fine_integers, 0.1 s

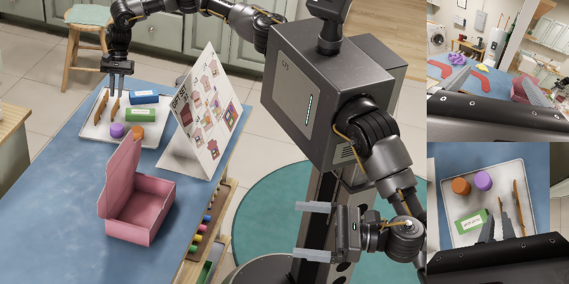R 472 -610 98, 20 37 -91, 85 -52 -3, 16. L 412 455 444, 84 -53 -7, -53 -84 10, 110. Base. Camera 1001 1154 1365, -37 -69 -62, -91 42 7
47162,-61035,9811,-25016,-13870,-5273,1644,41216,45465,44369,19620,-4594,17815,11000,0,0,0

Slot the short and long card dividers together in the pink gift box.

47287,-61728,9278,-25229,-13793,-5605,1644,41236,45536,44336,19617,-4588,17814,11000,2,0,2
